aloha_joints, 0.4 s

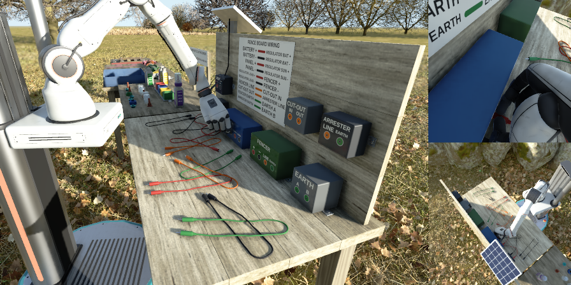R joints -33 43 103 136 -43 -11, 633 244 29, 25 28 -92, 33 -93 -20, 0, tips 23 52 155, 26 77 157, 9 65 89, -15 61 79, -32 59 72. Torso joints 591. Base. Camera 497 -906 495, 7 91 -42, 100 -7 0
[-0.574, 0.754, 1.806, 2.366, -0.745, -0.184, 0.00, 0.023, 0.052, 0.155, 0.026, 0.077, 0.157, 0.009, 0.065, 0.089, -0.015, 0.061, 0.079, -0.032, 0.059, 0.072, 0.591, 0.000, 0.000, 0.000]

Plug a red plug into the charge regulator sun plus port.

[-0.571, 0.758, 1.799, 2.365, -0.743, -0.191, 0.00, 0.022, 0.050, 0.155, 0.026, 0.080, 0.157, 0.009, 0.064, 0.088, -0.015, 0.061, 0.079, -0.031, 0.059, 0.073, 0.591, 0.000, 0.000, 0.000]
